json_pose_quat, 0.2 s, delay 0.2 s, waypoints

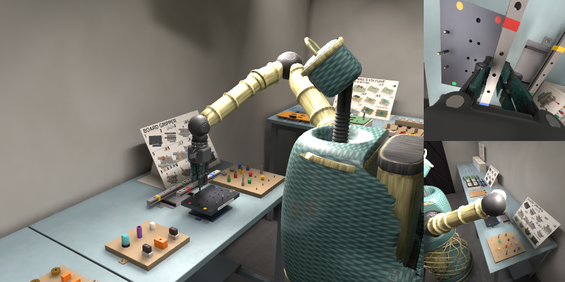R 611 -83 99, 0 0 -100, 100 -4 0, 20. Base. Camera -265 1153 783, 52 -79 -32, -83 -55 0
{"arm": {"position": [0.611, -0.083, 0.099], "rotation": [0.002, -0.720, -0.694, 0.000], "gripper": 0.020}, "base": [0.000, 0.000, 0.000]}

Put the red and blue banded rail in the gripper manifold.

{"arm": {"position": [0.610, -0.083, 0.091], "rotation": [0.001, -0.720, -0.694, 0.000], "gripper": 0.000}, "base": [0.001, 0.000, 0.000]}
